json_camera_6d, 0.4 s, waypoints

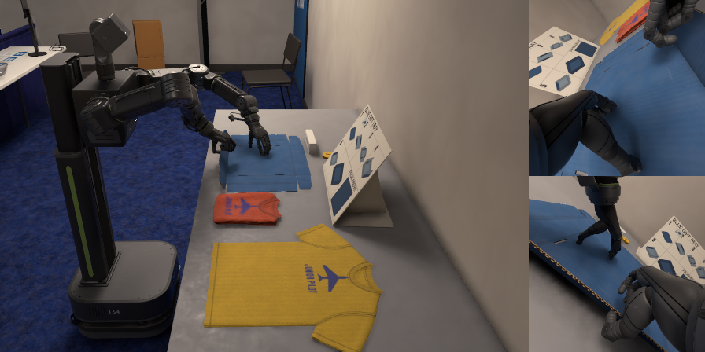R -157 -90 1833, 11 88 46, 99 -11 -3, 20, tips 14 17 91, 14 62 91, 5 37 62, -8 34 56, -18 33 50. L -32 -109 1930, 2 90 45, -53 -37 77, 81, tips 14 9 102, 18 -89 104, 3 -90 105, -11 -90 102, -24 -88 86. Base. Camera 808, 1 -89 -46
{"right": {"position": [-0.157, -0.090, 1.833], "rotation": [-0.026, -0.464, 0.885, 0.993, -0.112, -0.030], "gripper": 0.020, "thumb": [0.014, 0.017, 0.091], "index": [0.014, 0.062, 0.091], "middle": [0.005, 0.037, 0.062], "ring": [-0.008, 0.034, 0.056], "little": [-0.018, 0.033, 0.050]}, "left": {"position": [-0.032, -0.109, 1.930], "rotation": [-0.850, 0.250, -0.464, -0.526, -0.369, 0.766], "gripper": 0.081, "thumb": [0.014, 0.009, 0.102], "index": [0.018, -0.089, 0.104], "middle": [0.003, -0.090, 0.105], "ring": [-0.011, -0.090, 0.102], "little": [-0.024, -0.088, 0.086]}, "base": [0.000, 0.000, 0.000]}

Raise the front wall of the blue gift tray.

{"right": {"position": [-0.151, -0.079, 1.818], "rotation": [-0.026, -0.463, 0.886, 0.994, -0.110, -0.028], "gripper": 0.020, "thumb": [0.014, 0.017, 0.091], "index": [0.014, 0.062, 0.091], "middle": [0.005, 0.037, 0.063], "ring": [-0.008, 0.034, 0.056], "little": [-0.018, 0.032, 0.050]}, "left": {"position": [-0.034, -0.099, 1.937], "rotation": [-0.851, 0.240, -0.467, -0.525, -0.397, 0.753], "gripper": 0.071, "thumb": [0.015, 0.007, 0.103], "index": [0.018, -0.089, 0.104], "middle": [0.005, -0.076, 0.107], "ring": [-0.011, -0.090, 0.102], "little": [-0.024, -0.088, 0.086]}, "base": [0.000, 0.000, 0.000]}
